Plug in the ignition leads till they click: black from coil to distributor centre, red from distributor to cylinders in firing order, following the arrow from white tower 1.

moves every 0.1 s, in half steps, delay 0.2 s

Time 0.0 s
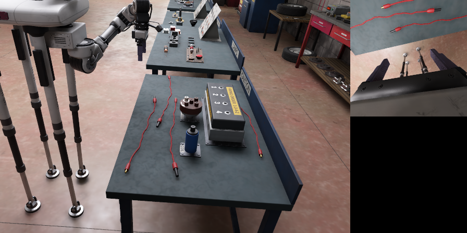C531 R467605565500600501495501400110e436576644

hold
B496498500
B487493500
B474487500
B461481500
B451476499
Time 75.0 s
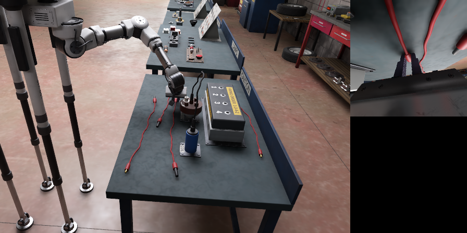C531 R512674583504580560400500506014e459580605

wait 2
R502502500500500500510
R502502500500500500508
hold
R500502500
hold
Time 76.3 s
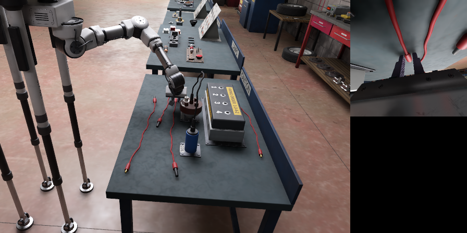C531 R512674583503580560400500506021e459580604

R500500500513500499500
hold
hold
R500502500500500500479
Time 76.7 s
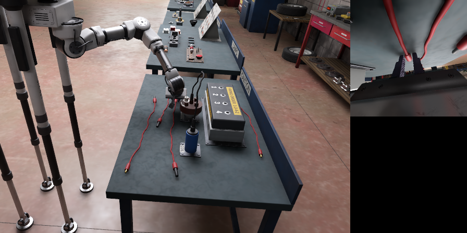C531 R512673583504574567400500506021e461580601

hold
hold
hold
hold
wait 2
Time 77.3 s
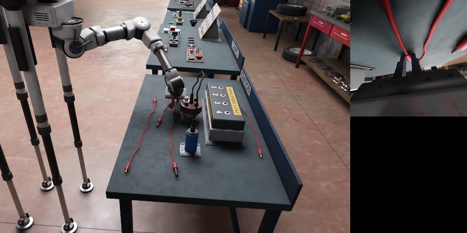C531 R512673583504574567400500506014e461580601

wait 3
R501478502
R502454507498504500500
R502430525494512501500e463438532
R502422544487522501500e441426549
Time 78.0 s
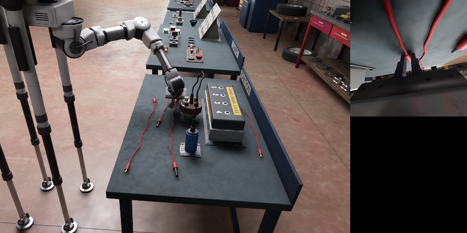C531 R512672583504574567400500506013e461580601

R503424554481526502500e423430562
R506438551476528505500e415462570
R512454536471524508500e424498566
R514468518467518509500
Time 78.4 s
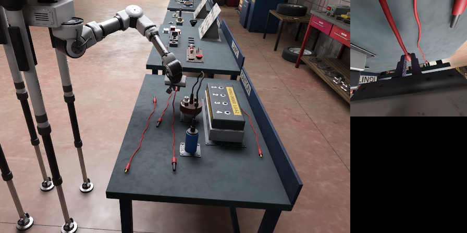C531 R513657590512580559402501519013e450566611

R516476502464512512500
R516482492462510513500
R516488485462508513500
R517490481462506513500
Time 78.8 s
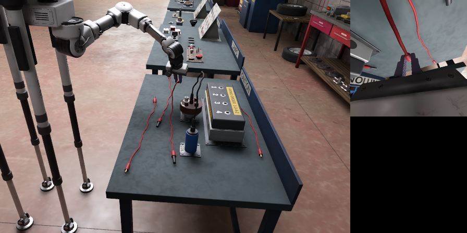C531 R515649595513592538405501532013e438567621

R518490476462504513500
R519490472462504513500
R522490468461504515500e520534493
R525488465463504516500e526532486
